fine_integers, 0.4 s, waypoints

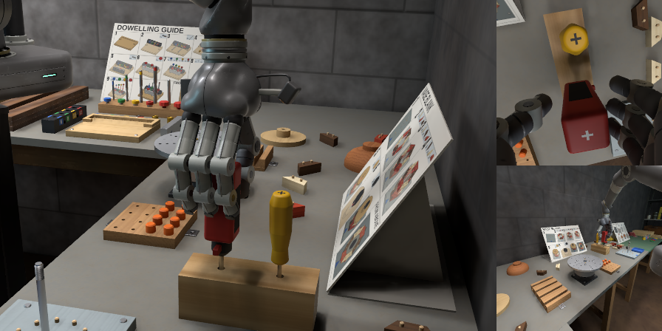R 778 -57 186, 10 -8 -99, 20 -97 10, 68, tips 0 -46 176, 30 45 178, 0 45 178, -30 45 178. Camera 1241 -630 478, -57 76 -33, 80 61 3
77774,-5685,18578,30300,3169,1451,6833,0,-4631,17570,3034,4464,17795,0,4532,17807,-3034,4527,17836

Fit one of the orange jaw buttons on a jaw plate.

77753,-5658,25918,30340,3177,1330,6802,0,-4675,17572,3034,4502,17860,0,4441,17808,-3034,4507,17846
